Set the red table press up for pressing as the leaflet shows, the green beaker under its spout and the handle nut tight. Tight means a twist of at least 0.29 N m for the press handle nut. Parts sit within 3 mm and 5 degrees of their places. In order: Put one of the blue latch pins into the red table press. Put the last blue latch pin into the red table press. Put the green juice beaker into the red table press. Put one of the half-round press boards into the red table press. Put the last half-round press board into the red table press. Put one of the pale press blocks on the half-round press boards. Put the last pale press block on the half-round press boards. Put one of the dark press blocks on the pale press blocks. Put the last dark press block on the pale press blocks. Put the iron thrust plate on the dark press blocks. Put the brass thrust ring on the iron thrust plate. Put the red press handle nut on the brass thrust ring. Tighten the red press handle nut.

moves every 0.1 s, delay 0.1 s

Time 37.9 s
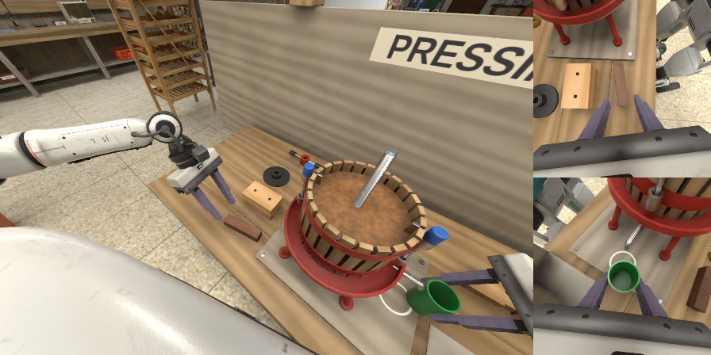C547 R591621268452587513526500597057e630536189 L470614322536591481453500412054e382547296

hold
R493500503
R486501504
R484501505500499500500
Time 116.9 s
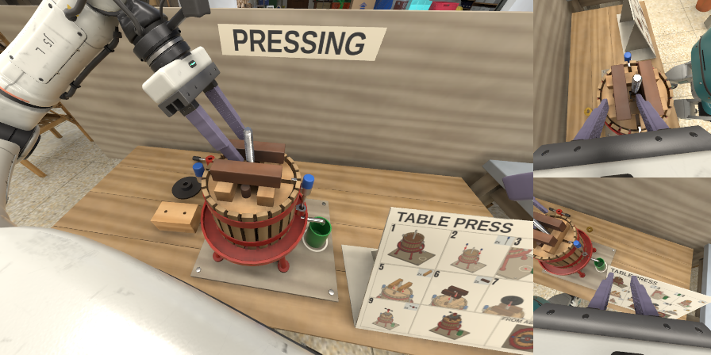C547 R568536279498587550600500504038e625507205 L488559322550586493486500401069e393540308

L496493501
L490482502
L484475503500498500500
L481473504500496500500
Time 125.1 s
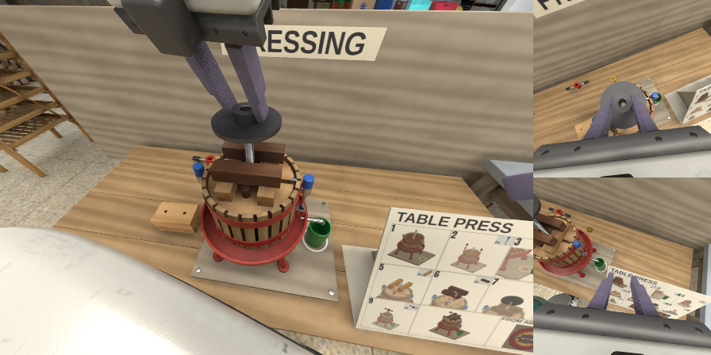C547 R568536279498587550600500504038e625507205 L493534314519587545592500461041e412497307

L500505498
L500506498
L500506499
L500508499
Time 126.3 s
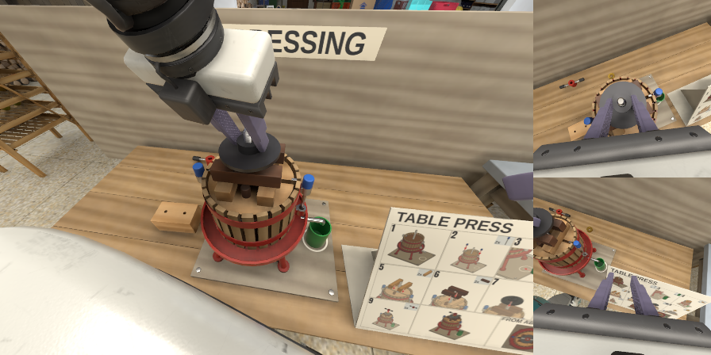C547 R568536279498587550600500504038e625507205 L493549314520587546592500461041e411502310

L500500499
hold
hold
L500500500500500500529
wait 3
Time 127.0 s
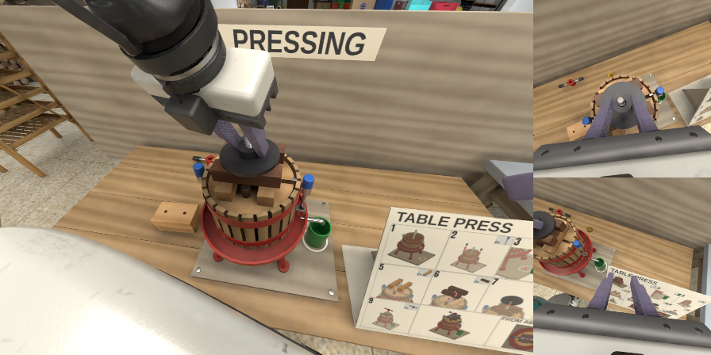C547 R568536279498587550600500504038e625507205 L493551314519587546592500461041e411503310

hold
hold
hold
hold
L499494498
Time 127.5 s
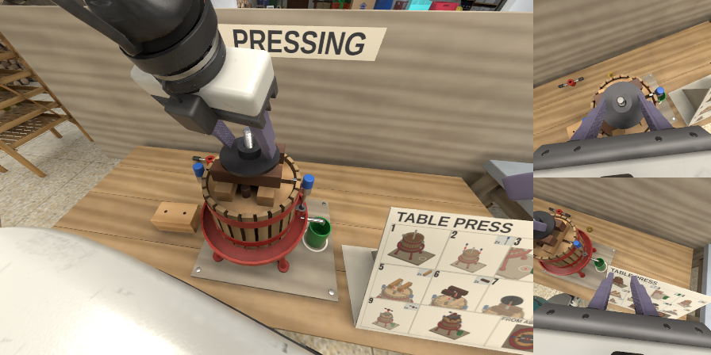C547 R568536279498587550600500504038e625507205 L493551314520587546592500461070e411503310

L498482494
L500477501500504500500
L504483517500509500500e491505498
L507495534500513500500e487516501
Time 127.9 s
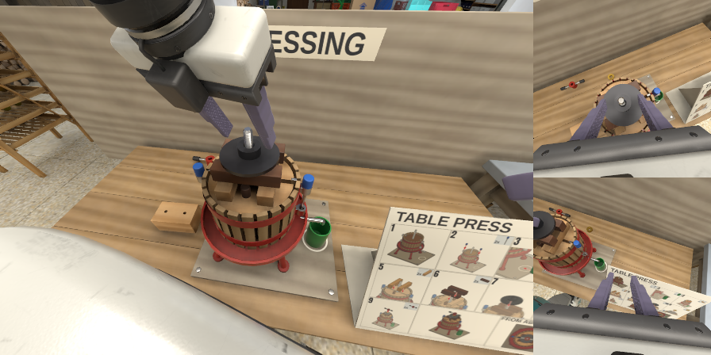C547 R568536279498587550600500504038e625507205 L493543315522586545590500457070e410502309

L508506544500517500500
L507513547500518500500
L504519547501517500500
L501525545501516500500
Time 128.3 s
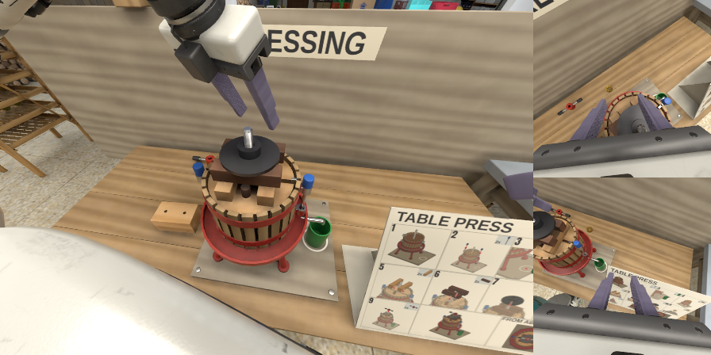C547 R568536279498587550600500504038e625507205 L496546333532587538577500436070e404511311

L499530542501516499500
L497535538501515499500
L495539533501514500500e490520498
L495543529501513500500e492518498
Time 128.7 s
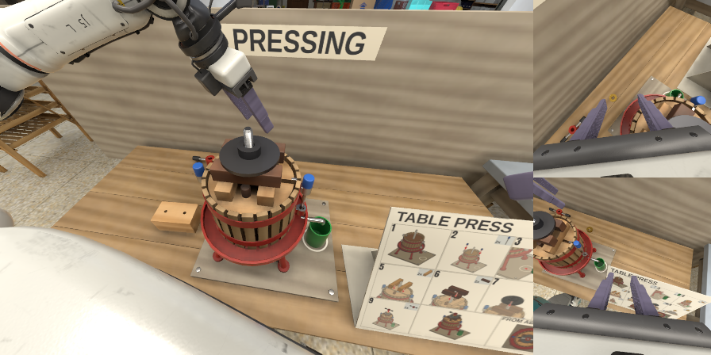C547 R568536279498587550600500504038e625507205 L495560351540587530560500420070e400523311

L495545526501513499500e495518499
L496547523500513499500
L496547520500513500500
L497549517501513500500
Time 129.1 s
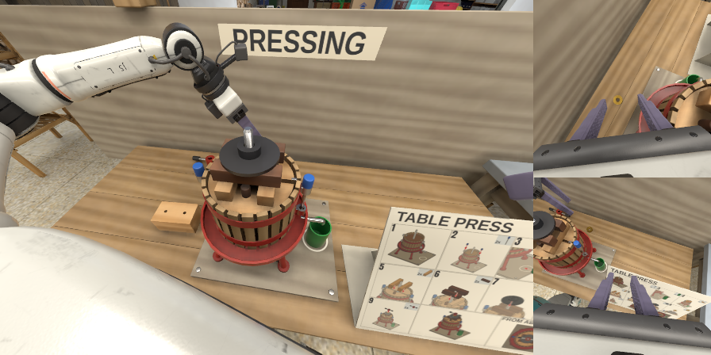C547 R568536279498587550600500504038e625507205 L493580362546587521543499410070e397531311

L498549515501512500500
L499550513501512500500
L500550511501513500500
L500545509500512500500
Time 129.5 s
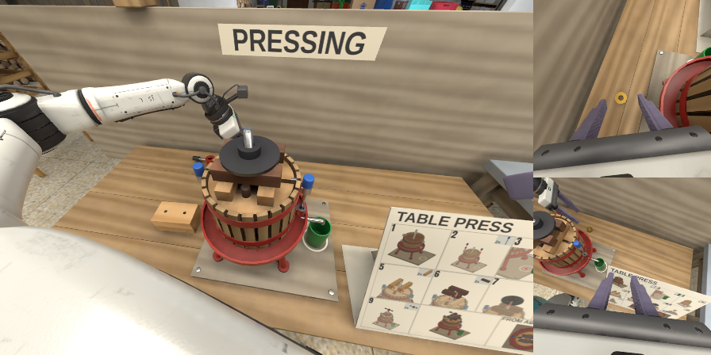C547 R568536279498587550600500504038e625507205 L492603369549586512525500403070e400539313

L501536507500509500500
L501523504501506500500
L500509501
L500501500
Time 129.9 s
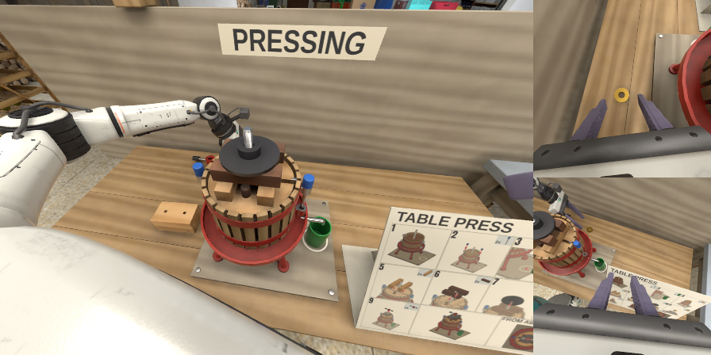C547 R568536279498587550600500504038e625507205 L492616371550586506512500401070e405546316

hold
hold
L506511502
L513523503e515507507
L515528503e517509507
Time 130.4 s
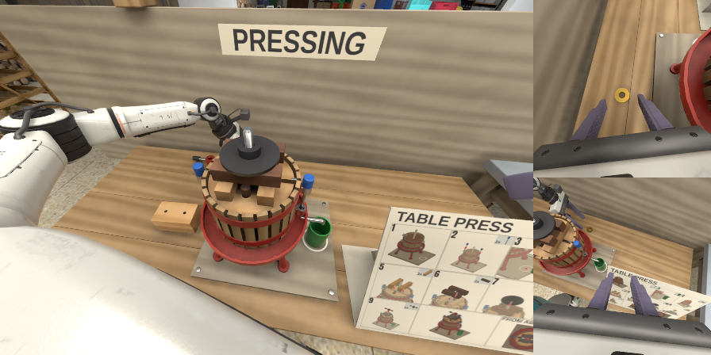C547 R568536279498587550600500504038e625507205 L493618371550586507512500401070e406547316

L514525503e516509506
L512521502
L509516501
L505509500
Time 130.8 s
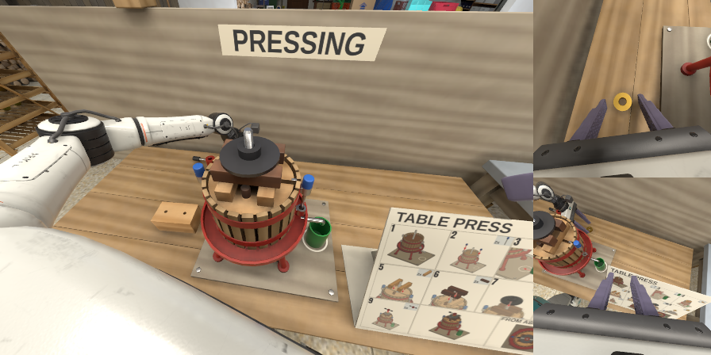C547 R568536279498587550600500504038e625507205 L500629373550586506512500401070e413551319

L501503501
hold
hold
L500499499499500500460
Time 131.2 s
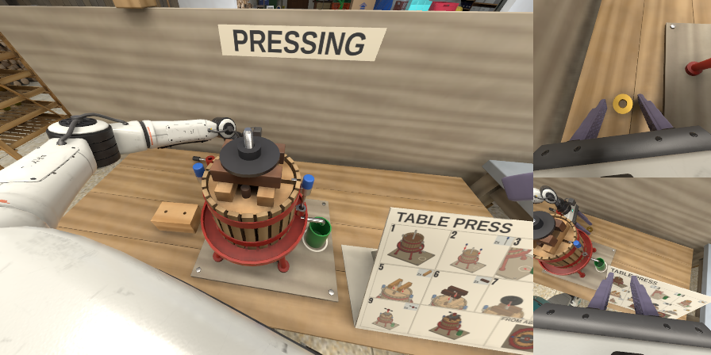C547 R568536279498587550600500504038e625507205 L501632373550586507512500401070e414553319

L500500500499500500460
L500500500500500500460
hold
L500500500500500500460
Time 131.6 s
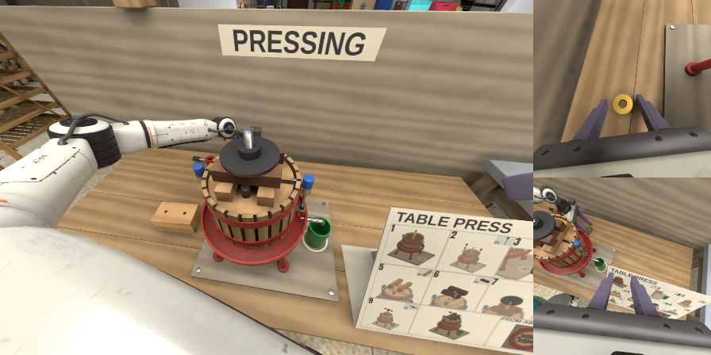C547 R568536279498587550600500504038e625507205 L501632373550586506512500401054e415553319

L500500500500500500490
L500497500500500500490
L500486499500499500490
L500473498
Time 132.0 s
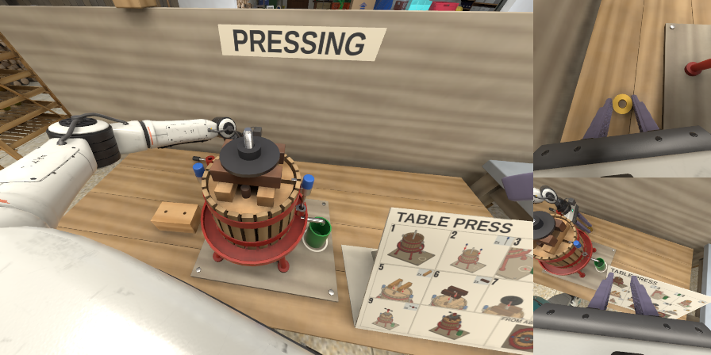C547 R568536279498587550600500504038e625507205 L501632373550586506513500401043e414552319

L498461494500498500500
L498454489500497500500
L497450487500497500500
L497450486499497500500
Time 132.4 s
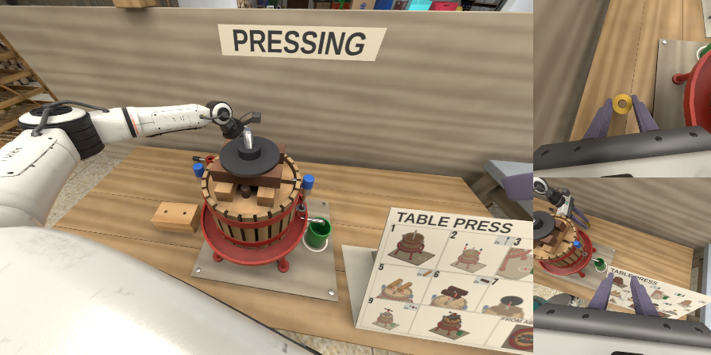C547 R568536279498587550600500504038e625507205 L500616370550586508516500401043e409545318

L498451486499496500500
L498451485499496500500
L498451484500496500500
L498451483500496500500e492479494
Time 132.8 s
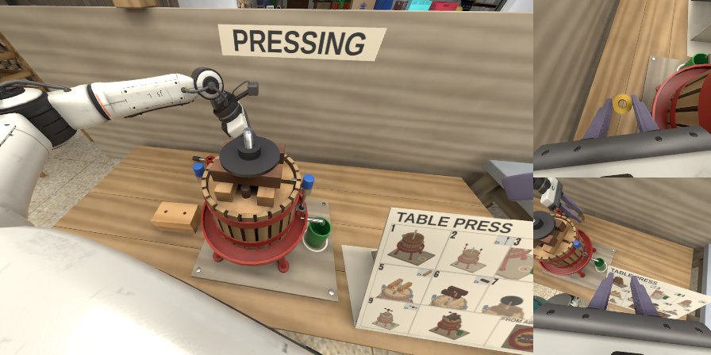C547 R568536279498587550600500504038e625507205 L499594364549587511522500402043e403537315

L498452482500495500500
L497453481499495500500
L497453480499495500500
L498454478500495500500
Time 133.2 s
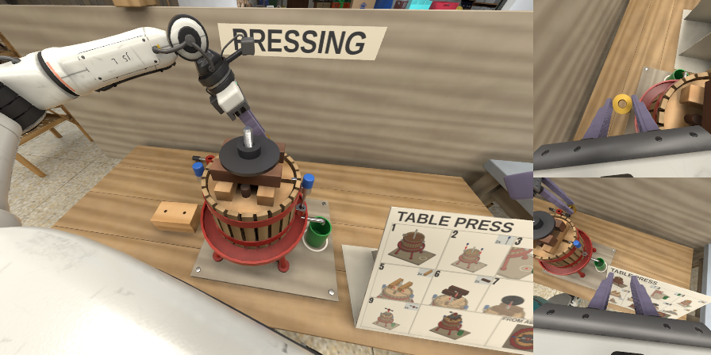C547 R568536279498587550600500504038e625507205 L498572356548586514529500404043e400529313

L498455476500494500500
L497457474500494500500
L497458472500493500500
L498460469499493500500e501479495
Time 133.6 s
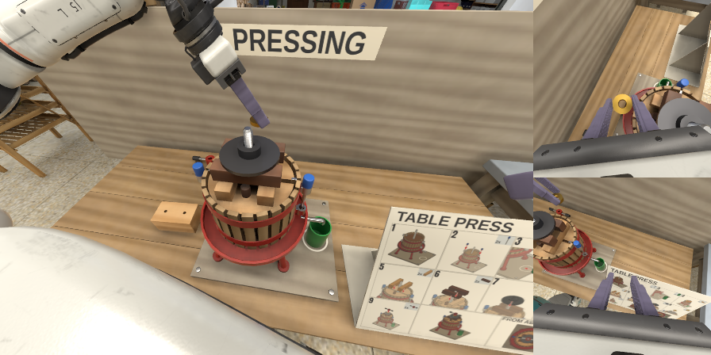C547 R568536279498587550600500504038e625507205 L497552345547586519538500407043e399522311

L497465465499492500500e501479494
L496470461500491500500e501479493
L496478457500490500500
L496486456499489500500
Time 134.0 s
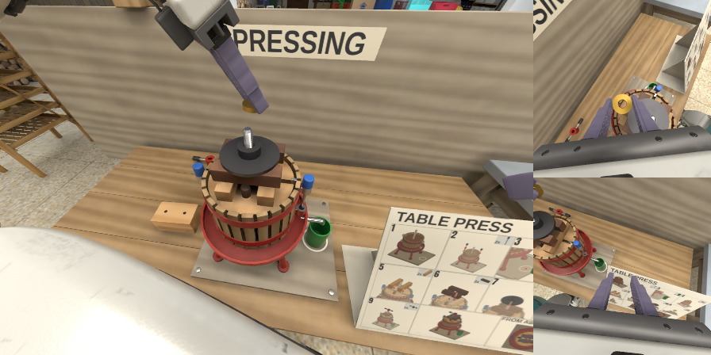C547 R568536279498587550600500504038e625507205 L495537330544586525549500413043e399513308

L496499466499491500500
L497509479499495500500
L499509491499498500500
L500503497
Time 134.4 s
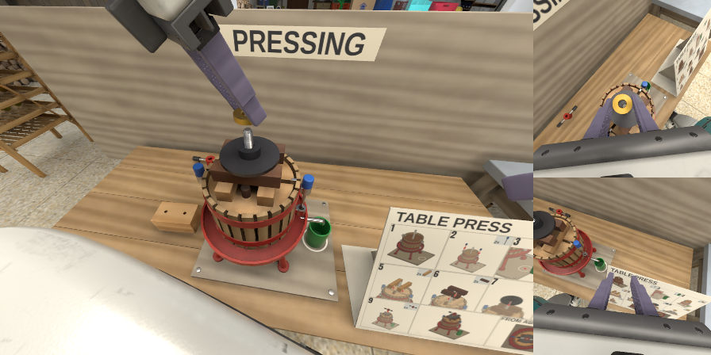C547 R568536279498587550600500504038e625507205 L493535315540586530560500420043e399508306

hold
hold
L500503500
L501506500501500500500
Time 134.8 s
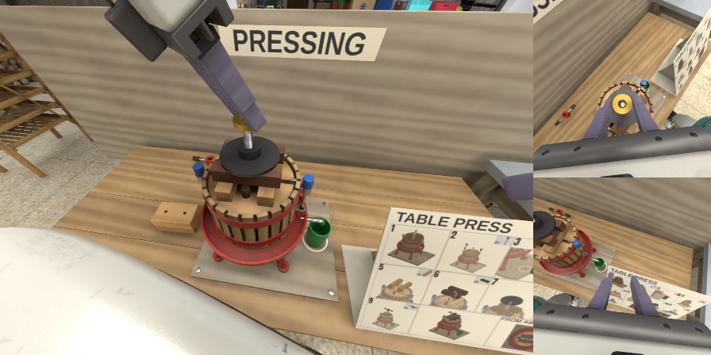C547 R568536279498587550600500504038e625507205 L494536314540587530561499420043e399508306

L501507500
L500507500
L499507500
L500508500
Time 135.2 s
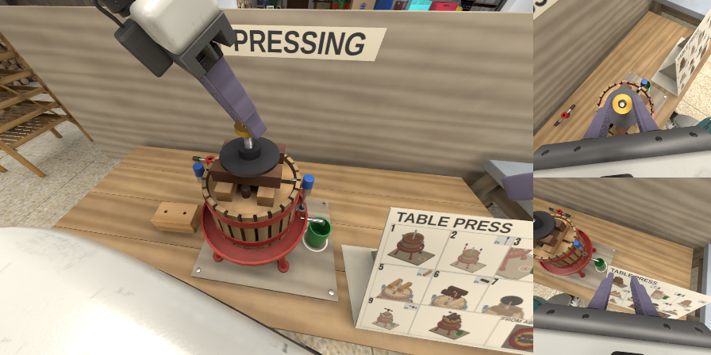C547 R568536279498587550600500504038e625507205 L494540314540586531561500420043e398510306

L500510500
L500512500
L500513500
L500513500
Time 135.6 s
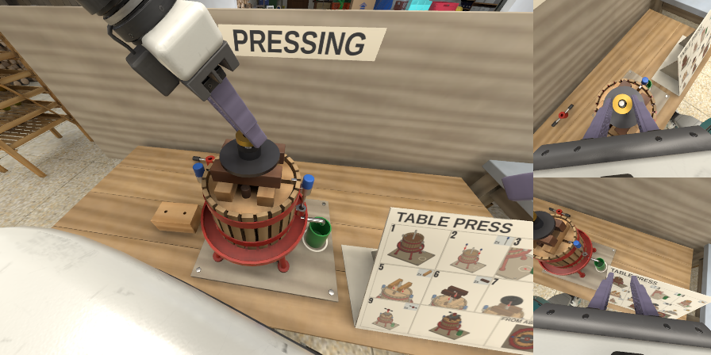C547 R568536279498587550600500504038e625507205 L494544314540586531561500420043e397512306

L500507500
hold
L500501500
hold
L500501500500500500521
hold
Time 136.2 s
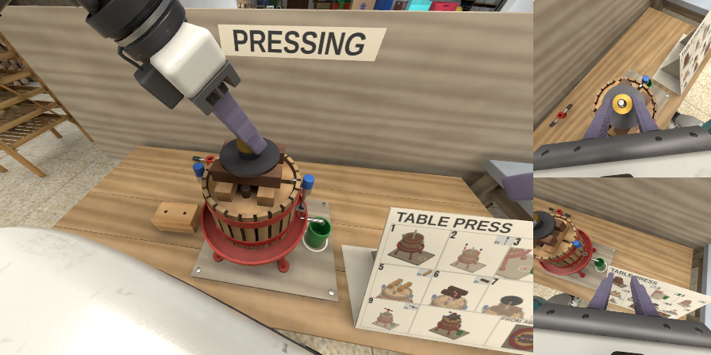C547 R568536279498587550600500504038e625507205 L494547314540586531561500420043e397513306

hold
hold
L499498500
L496487498e498494495
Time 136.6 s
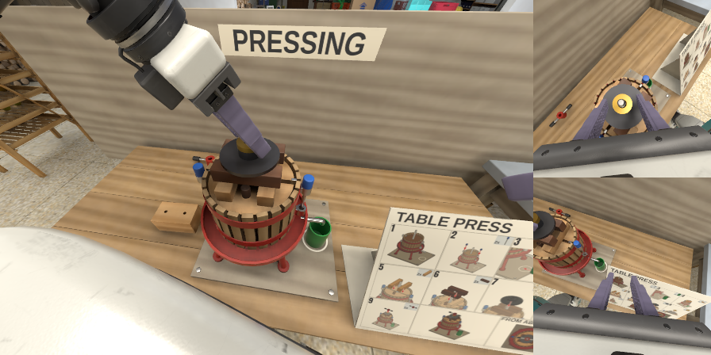C547 R568536279498587550600500504038e625507205 L494547314540586531561500420064e397513306

L492476496500499500500
L488473501500494500500
L485476509500489500500
L484484517500485500500
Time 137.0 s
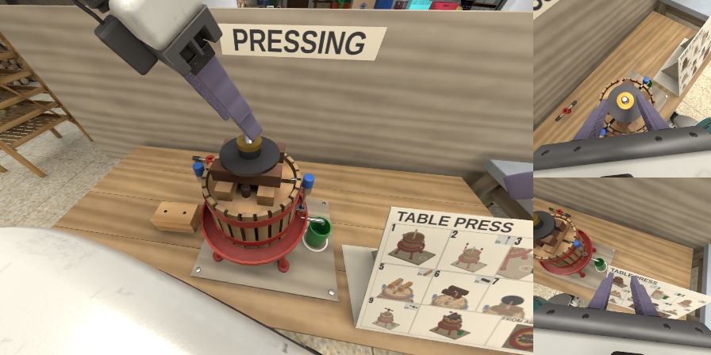C547 R568536279498587550600500504038e625507205 L489537314538586533565500424064e396510304

L484491522500483500500
L483498524500482501500
L483503525500481501500
L484508526501481500500
